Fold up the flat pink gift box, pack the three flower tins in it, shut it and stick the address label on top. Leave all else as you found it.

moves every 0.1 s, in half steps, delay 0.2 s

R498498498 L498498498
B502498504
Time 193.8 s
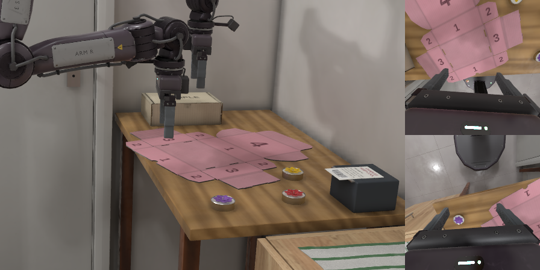C517 R490609617500600500486500599110e413565571 L507595685500600500514500401110e463498738

B506494516
B512489532
R502502498 B519484546
B524480557
B527478564
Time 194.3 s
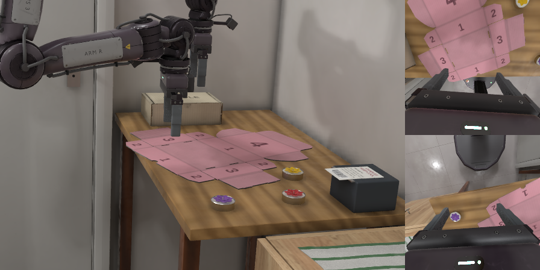C517 R495608621500600500479500598110e418565570 L506594690500600500521500402110e461499739

B528477568
B528477568
B526478565
B523481557
B518485546
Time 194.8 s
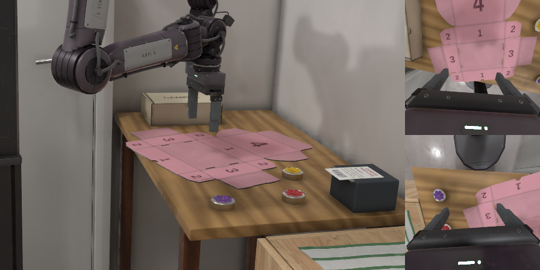C517 R512609636500600500455500590110e449565568 L506595706500600500544500410110e449499742

L496498500 B513489533
B507494517
hold
hold
R505534512496490498460 L476528493502500498460 B500500500
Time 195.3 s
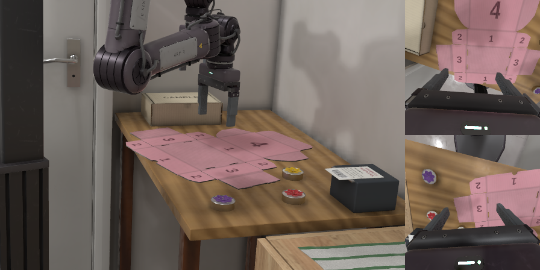C517 R519609646500600500444500583110e469565571 L504595715500600500556500417110e441498743

R517572527494480496460 L458560490504498498460
R524586533492476496460 L454574490504498500460
R522584533492474496500 L457572488504498498500
R521582531494476496500 L457572486504498498460e488532497
R517576527494470496460 L457572486504498498460e494532494
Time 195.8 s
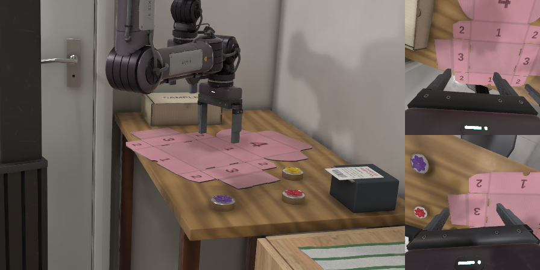C517 R522624652503600494433506574109e475566575 L495607713501600502557501418090e438504744

R507544516496440500460 L467574488506498498460e500536490
R502512504496410506460 L478580493506498498460e507540486
R500500498496396510460 L490582496504498496460e513544481
R500500496494394510460 L494576496504500498500e515542479
R500498498494394510460 L498544498e511526485
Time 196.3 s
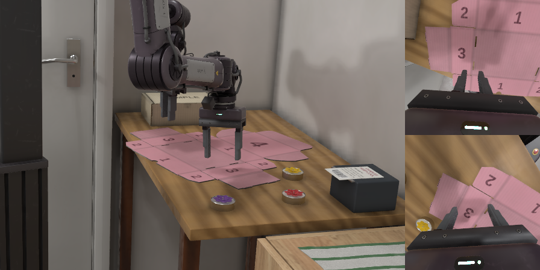C517 R525637657506599492403508524063e485566581 L487629711502600507558504419018e437514742

R500498498494394510460 L500514498e504508494
R498498498494394508470
R498498498494394508500
R498498498494394510500 L498496498
R498500498493394512500
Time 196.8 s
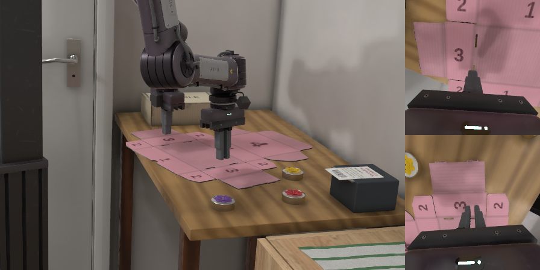C517 R526637657507599491429499429002e490565582 L487638710502600508558505419000e439520739

R500500498494394510500
R500498498494394510500
R498498498494394510500
R498498498494402510500
R498498496496440506500
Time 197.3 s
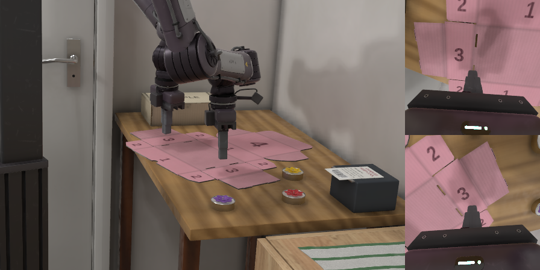C517 R526637657506599491525490404000e502561586 L487638710502600508558505419000e439519739

hold
hold
hold
hold
hold
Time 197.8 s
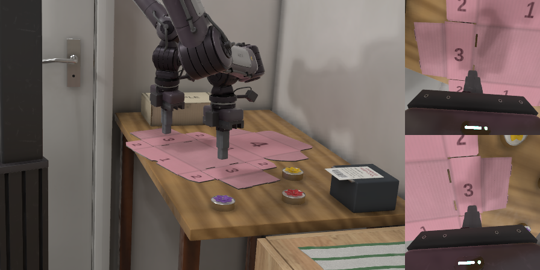C517 R525637657506599491558489420000e509558587 L487637710503600508558505419000e438519739

L498498498
R498498498
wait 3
Le492512498
L500498496e472530497
Le460542492
Le458544490
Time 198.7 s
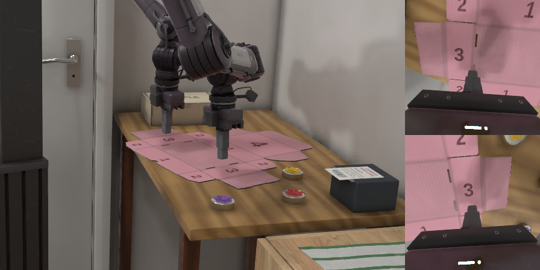C517 R525637657506599491558489419000e508558587 L487637710503600508558505419000e437520739

Le459544486
L498500498e461544482
Le463542478
Le465542476
Le467542472
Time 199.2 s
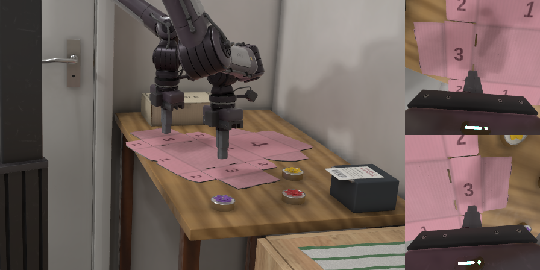C517 R525637657506599491558489419000e509558587 L487637710503600508558505419000e426532736

Le470542468
Le472540467
Le472540463
Le474540459
Le476538455
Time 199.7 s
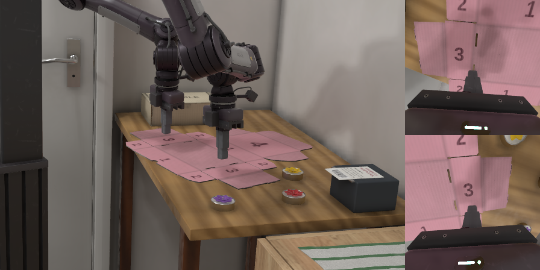C517 R525637657506599491558489419000e509558587 L486637710502600508558505419000e416544728

Le478538453
Le480536449
Le483534447
Le483530445
Le485528443
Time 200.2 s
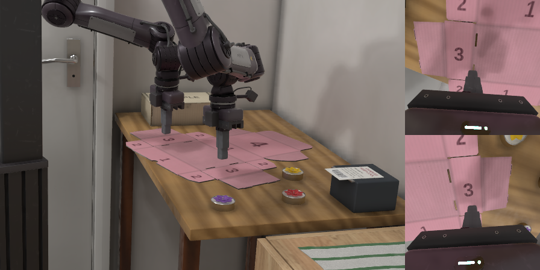C517 R525637657506599491558489419000e509558587 L487637710503600508558505419000e409554715

Le487524445
Le489520447
Le488516449
Le492512458
hold
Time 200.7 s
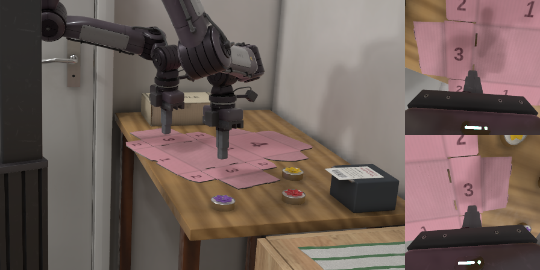C517 R525637657506599491558489419000e509558587 L487637710503600508558505419000e404561699

hold
hold
hold
R498498500502498500500e518492503
Re538480506 L498498498
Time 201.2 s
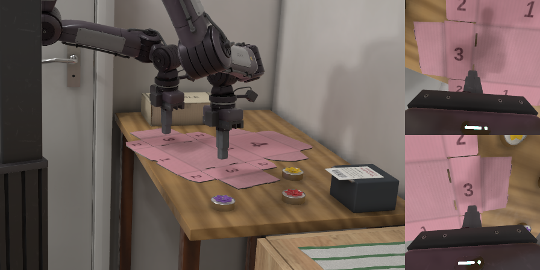C517 R525637657506599491558489419000e509558587 L487637710503600508558505419000e403563694

R500498498500500500500e548470510
Re547466514
Re545466514
Re543466516
Re541464518
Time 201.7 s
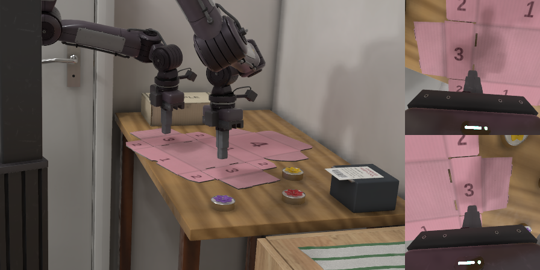C517 R525637657506599491558490420000e518552589 L487637710503600508558505419000e403563694

Re539460520
Re537460522
Re533458524
Re531458526
Re527456529
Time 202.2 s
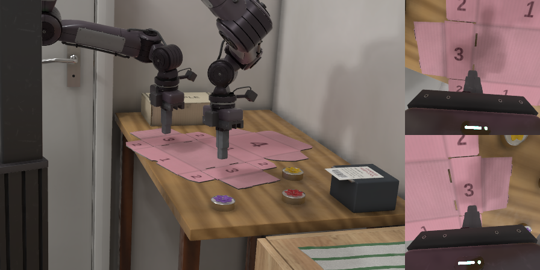C517 R525637657506599491558490419000e529542593 L487637710503600508558505419000e403563694

Re524456531
Re520456533
Re516456535
R498498498e512456537
Re507470526
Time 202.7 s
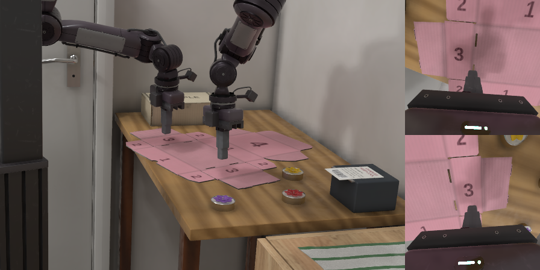C517 R525637657506599491558490419000e536530600 L487637710503600508558505419000e403563694

hold
hold
hold
L500498498500454496500
L500498498498408492500
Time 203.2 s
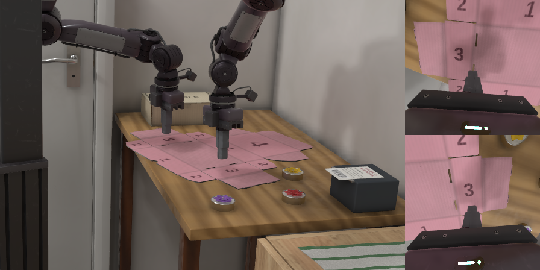C517 R525637657506599491558490419000e538524605 L487637710503600508558505419000e403563694

L498498498498394490500
L498498498498394490500
L498500498498394492500
L498500500498398492500
L491502512498426500500
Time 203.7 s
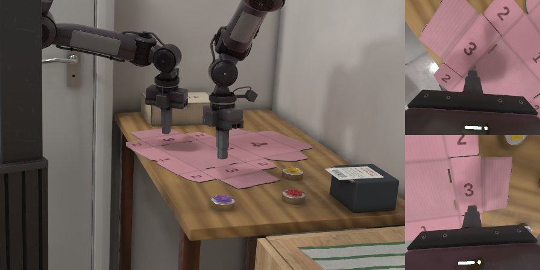C517 R525637657506599491558490419000e538524605 L487637710503600508598499481000e400564684

L483504521498458510500
L481506525497470512500
L481506527497472512500
L483506527497472514500
R498502498 L483508525497474514500
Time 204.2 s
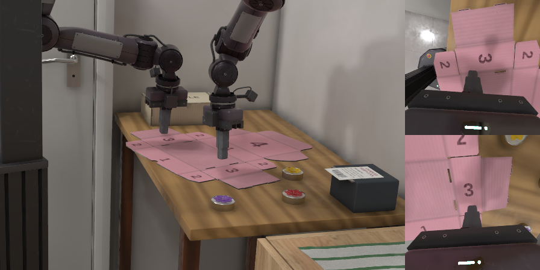C517 R525637657506599491558490419000e538524605 L484639714495600506590502543000e404565679

R502526498 L487518515500486508500
R502550498 L494526504
R500548498 L498528498
R500532498 L498526498
R500514498
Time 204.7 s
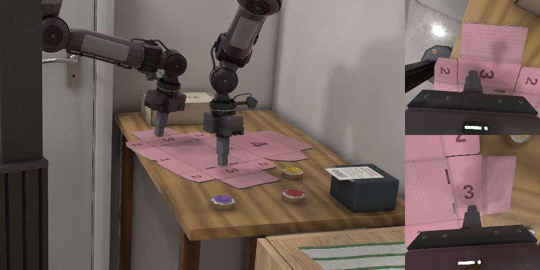C517 R526643657506599491558490419000e536527607 L481643720485599503580511558000e409566681

L498506500
L498506500500500500500
hold
R498506496
R494506492500504500500 L502506500500502500500
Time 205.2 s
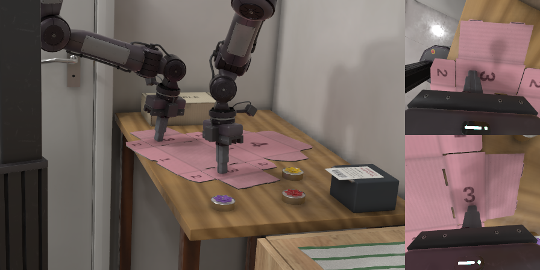C517 R526646657506599492558490419000e534529608 L481646720486599503581510558000e410565682

R491508486500508500500 L506508502500508500500
R481510475498512500500 L514508503500514500500
R474510467498518502500 L522508501500518500500
R470510460498520502500 L526508499500522500500
R472510463496520502500 L528510499502522498500
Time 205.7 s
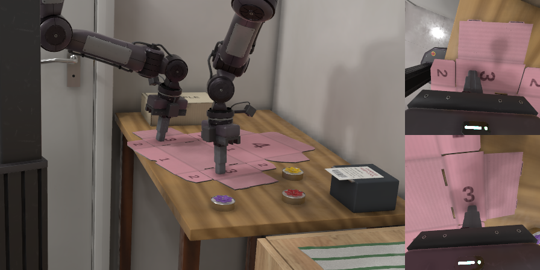C517 R524646655506600492552490415000e535529606 L482646720485599503584511552000e411565683

R476510469496516502500 L522510497502516498500
R481510475498510502500 L514510497500510498500
L508510496
R493510488496502502500 L504508496500502500500
hold
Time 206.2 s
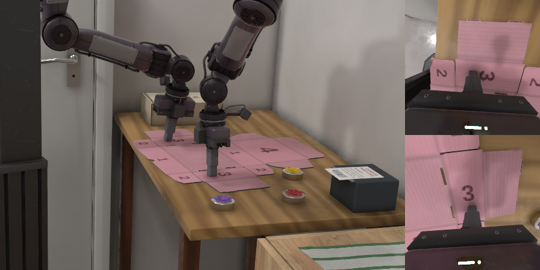C517 R519646649504600492539491408000e536531600 L487646720486599506591511540000e415565686

hold
R495486488 L502486496
R493466484 L496466498
R484468467500498500500 L462468504
R465486442500496500500 L421486510500498498500
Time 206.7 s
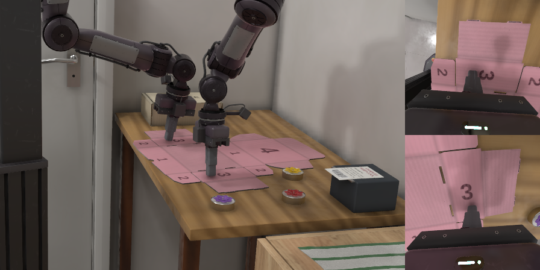C517 R519644648504599490539490408000e536531599 L488644720486599506591511539000e415565686

R455496430500496500500e510496460 L403496513500496498500
R459500434500496500500e508496466 L411500514500496500500
R478512461 L447512509
R495524488 L484526505
R502530500 L500530502
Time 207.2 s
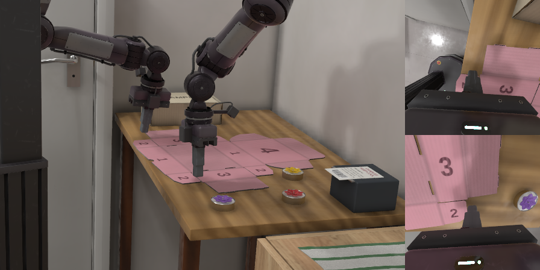C517 R509642633504599491542490410000e540529589 L468641723487599505590510542000e400565679

R500526500 L502526500e505500518
R498514498 L498514498
hold
hold
R492502504502500502500 L500502492504500502500
